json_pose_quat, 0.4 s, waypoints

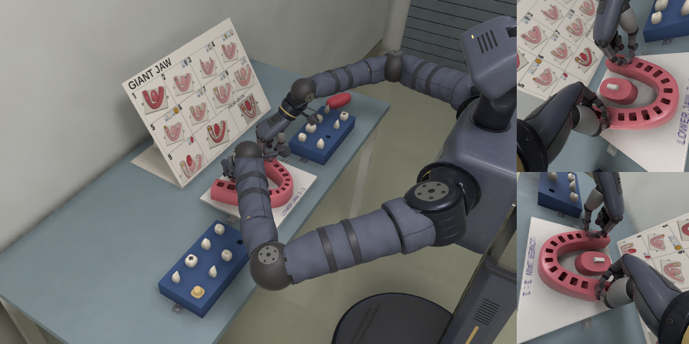R 582 -1 76, 0 -1 -100, 56 83 -1, 3, tips 15 34 124, 16 61 125, 7 44 69, -10 40 61, -21 39 55. L 579 148 77, 0 0 -100, -77 64 1, 4, tips 15 -33 124, 16 -60 125, 7 -44 69, -10 -40 61, -21 -40 55. Base. Camera 15 943 1020, 40 -62 -68, -84 -55 1
{"right": {"position": [0.582, -0.001, 0.076], "rotation": [0.001, 0.296, 0.955, -0.005], "gripper": 0.003, "thumb": [0.015, 0.034, 0.124], "index": [0.016, 0.061, 0.125], "middle": [0.007, 0.044, 0.069], "ring": [-0.010, 0.040, 0.061], "little": [-0.021, 0.039, 0.055]}, "left": {"position": [0.579, 0.148, 0.077], "rotation": [0.001, 0.427, -0.904, -0.003], "gripper": 0.004, "thumb": [0.015, -0.033, 0.124], "index": [0.016, -0.060, 0.125], "middle": [0.007, -0.044, 0.069], "ring": [-0.010, -0.040, 0.061], "little": [-0.021, -0.040, 0.055]}, "base": [0.000, 0.000, 0.000]}

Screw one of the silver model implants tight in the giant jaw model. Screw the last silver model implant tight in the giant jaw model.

{"right": {"rotation": [-0.001, 0.607, 0.795, -0.002], "gripper": 0.000, "thumb": [0.017, 0.047, 0.120], "index": [0.018, 0.047, 0.120], "middle": [0.007, 0.044, 0.064], "ring": [-0.010, 0.041, 0.058], "little": [-0.021, 0.040, 0.052]}, "left": {"position": [0.579, 0.149, 0.077], "rotation": [-0.001, 0.093, -0.996, -0.002], "gripper": 0.000, "thumb": [0.016, -0.045, 0.120], "index": [0.018, -0.049, 0.121], "middle": [0.007, -0.044, 0.066], "ring": [-0.010, -0.041, 0.058], "little": [-0.021, -0.041, 0.052]}}
